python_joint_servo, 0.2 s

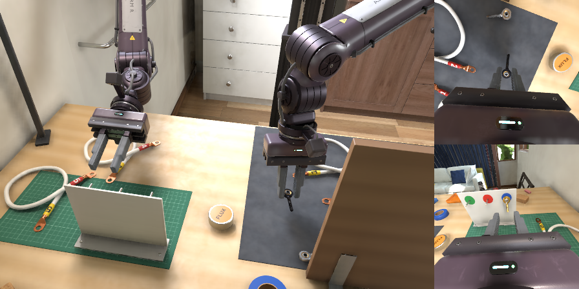R joints 66 45 -124 68 38 -18 -85, 697 -300 109, 95 16 -25, 17 -99 1, 32. L joints 75 5 -104 53 -65 -15 159, 593 47 48, 20 8 -98, 35 -94 0, 20. Torso joints 814. Camera 1093 41 555, -74 -22 -63, -30 95 2
right.servo_j([1.155, 0.792, -2.163, 1.188, 0.661, -0.317, -1.480])
right.gripper.move(0.032)
left.servo_j([1.313, 0.089, -1.809, 0.926, -1.129, -0.258, 2.776])
left.gripper.move(0.020)
torso.move(0.814)

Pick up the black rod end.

right.servo_j([1.154, 0.791, -2.163, 1.185, 0.661, -0.316, -1.478])
left.servo_j([1.351, 0.100, -1.818, 0.963, -1.154, -0.235, 2.806])
left.gripper.move(0.000)
